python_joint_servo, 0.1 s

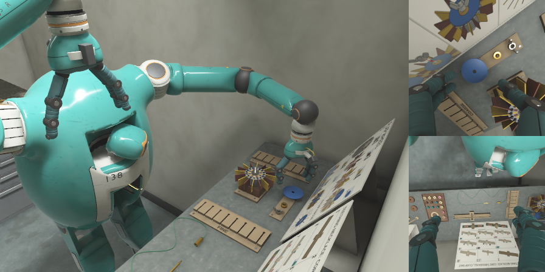R joints 118 63 -45 114 134 -115 5, 270 -140 436, 0 1 -100, 0 100 1, 126, tips 0 -75 146, 12 74 147, -12 74 147. L joints 65 70 -52 88 -96 90 -98, 500 373 78, -1 1 -100, -62 -78 0, 76, tips 0 47 145, 12 -45 147, -12 -46 147. Torso joints 473. Base. Camera 742 -399 660, -54 69 -48, 79 61 -2
right.servo_j([2.067, 1.101, -0.783, 1.990, 2.346, -2.007, 0.080])
right.gripper.move(0.126)
right.move_thumb(0.000, -0.075, 0.146)
right.move_index(0.012, 0.074, 0.147)
right.move_middle(-0.012, 0.074, 0.147)
left.servo_j([1.138, 1.229, -0.913, 1.528, -1.676, 1.562, -1.715])
left.gripper.move(0.076)
left.move_thumb(0.000, 0.047, 0.145)
left.move_index(0.012, -0.045, 0.147)
left.move_middle(-0.012, -0.046, 0.147)
torso.move(0.473)
base.move(0.000, 0.000, 0.000)

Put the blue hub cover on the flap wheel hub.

left.servo_j([1.112, 1.201, -0.930, 1.501, -1.706, 1.525, -1.693])
left.move_index(0.012, -0.046, 0.147)
